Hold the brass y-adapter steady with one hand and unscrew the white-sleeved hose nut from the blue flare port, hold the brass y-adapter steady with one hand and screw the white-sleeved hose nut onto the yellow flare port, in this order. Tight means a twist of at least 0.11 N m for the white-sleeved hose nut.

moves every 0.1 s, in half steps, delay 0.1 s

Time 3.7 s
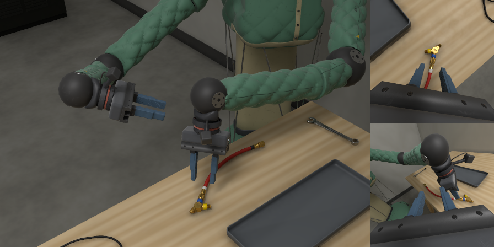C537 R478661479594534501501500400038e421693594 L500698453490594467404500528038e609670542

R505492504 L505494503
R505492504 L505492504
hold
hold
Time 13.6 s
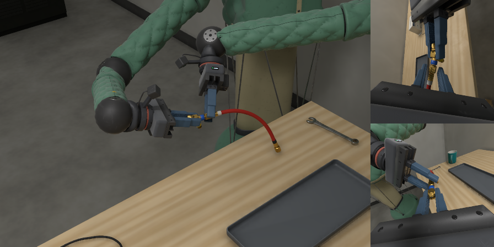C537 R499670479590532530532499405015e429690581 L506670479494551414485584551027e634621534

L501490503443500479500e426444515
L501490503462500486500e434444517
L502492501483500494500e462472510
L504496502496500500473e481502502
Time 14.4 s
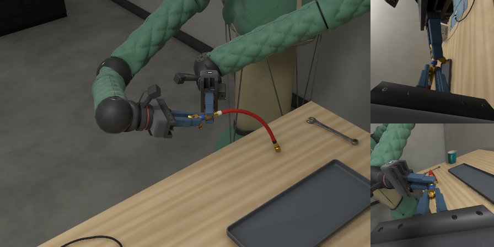C537 R499669479590532530532499405015e429690581 L506669479497510401499599510015e622606538

hold
R503496504 L504496502505500503500e491504500
L504498502517500506500e494486504
L503498504534498512500e510484503
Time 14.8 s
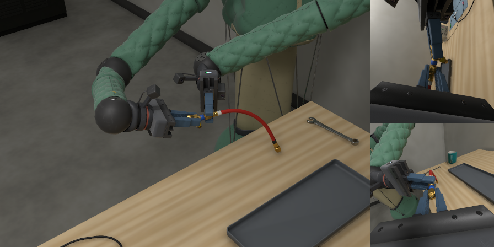C537 R499670479590532530532499405015e429690581 L506669479497512401498599512015e621606538

L503500504553498519500
L503502504564498524500
L503504504569500527500
L501502507569500527500
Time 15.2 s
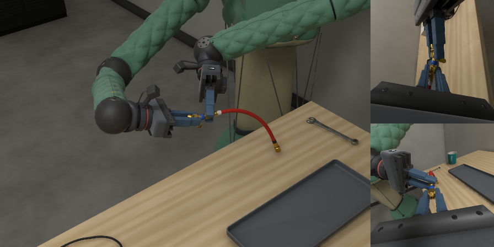C537 R499669479590531530532499405016e430691582 L506669479495544410488589544015e629604537

L498500508571500528500
L497500510571498528500
L498500508572498526500
L500500509572498526500
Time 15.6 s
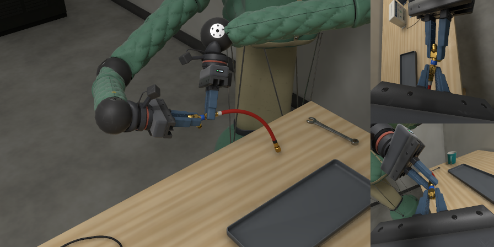C537 R499669479590532529531499405016e429691582 L506670480485580442474553580015e638614535

L500500509572500526500
L500500509571500528500
L500500509571498528500
L501500512572498526500
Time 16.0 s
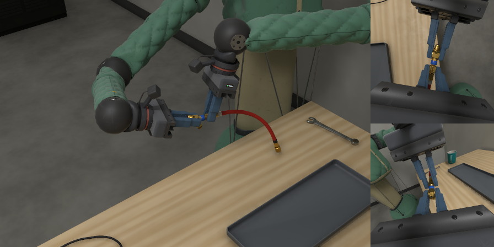C537 R499670479590532529531499405016e429691582 L505670481472594482469509595015e641628533

L501498512572498526500
L498498513572498526500
L499496511572500526500
L501496512572500526500
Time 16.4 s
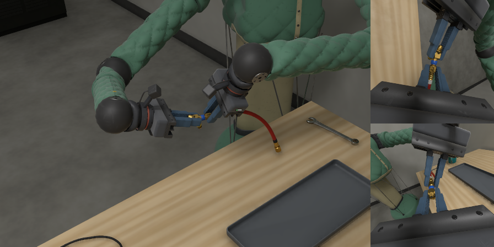C537 R499670479590533530532499405016e429690582 L505670482454582533471451582016e636644533

L501494512572500526500
L501494512574498527500
L499492511574500527500
L499492511564500524500
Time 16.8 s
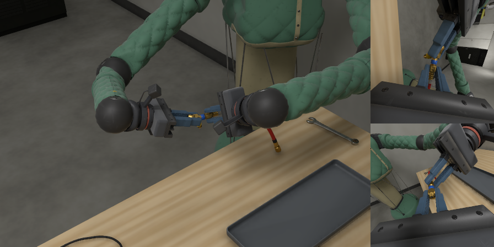C537 R499669479589533530532499405016e429690582 L505669483441546566483413546016e627659536

L499494511549500517500
L502494510532500511500
L502494510515502505500
hold
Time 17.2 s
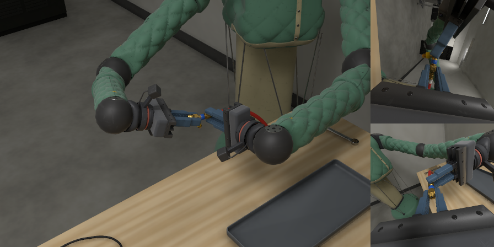C537 R499669480589532531533499406016e429690581 L505669483437512577495401511015e621671540

hold
hold
L501498507500502500512
hold
hold
